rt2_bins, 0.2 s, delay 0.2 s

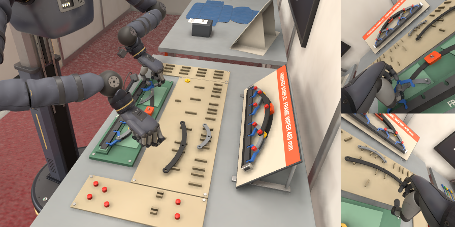R 513 -197 51, -1 0 -100, 100 1 -1, 11, tips 18 29 106, 17 66 108, 6 44 74, -10 39 65, -21 39 59. L 361 127 48, 1 -1 -100, -98 -18 -1, 5, tips 18 -33 107, 18 -59 108, 6 -45 63, -10 -43 56, -22 -42 51. Camera 865 -791 658, -34 74 -58, 90 43 2

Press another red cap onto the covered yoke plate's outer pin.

0 161 98 125 128 128 117 226 128 128 128 128 128 128 128 128 128 128 128 128 128 128 128 126 111 123 128 128 128 254 128 128 128 128 128 128 128 128 128 128 128 128 128 128 128
